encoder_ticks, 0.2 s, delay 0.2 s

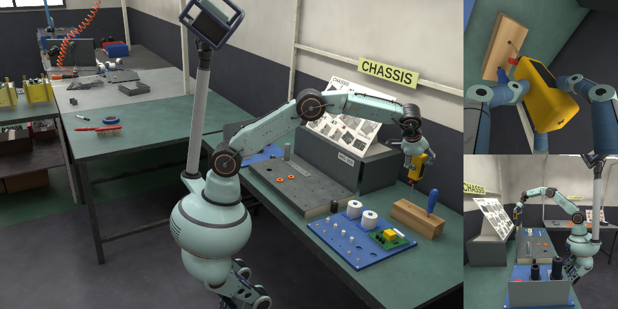R joints 34 39 55 28 57 -49, 640 -331 261, 50 5 -87, 86 9 50, 39, tips 0 -24 145, 26 15 145, -25 14 146. Torso joints 251. Base. Camera -599 -1187 961, 40 80 -45, 90 -44 0
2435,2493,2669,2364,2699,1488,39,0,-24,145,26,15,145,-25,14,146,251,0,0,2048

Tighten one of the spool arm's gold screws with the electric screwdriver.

2399,2311,2916,2352,2611,1530,24,0,11,123,-22,-10,104,23,-10,104,251,0,0,2048
